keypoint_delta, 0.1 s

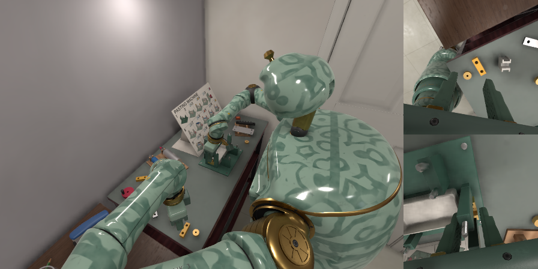R 27 650 662, -11 99 8, -50 1 -87, 28. L -94 564 304, 1 100 0, -37 0 93, 41. Base. Camera 1514, -2 61 79, 100 3 0

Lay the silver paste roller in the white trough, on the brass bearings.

R500465500500500500500500499 L500500500
